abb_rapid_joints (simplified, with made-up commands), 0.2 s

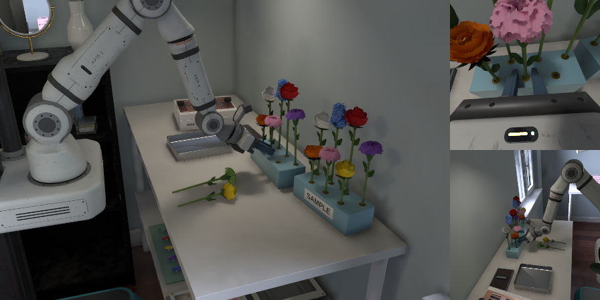R joints 1 39 125 -5 -42 2, 672 -2 82, 85 4 -53, 4 -100 -1, 23. Torso joints 466. Camera 207 -1132 660, 25 87 -43, 96 -28 -1
MoveAbsJ [1.4,38.9,124.5,-5.1,-41.5,2.1], v10, fine, tool0;
g_MoveTo 23.4;
Set_torso [465.8];

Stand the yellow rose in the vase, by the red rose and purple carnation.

MoveAbsJ [1.7,37.1,127.2,-5.4,-42.1,2.0], v80, fine, tool0;
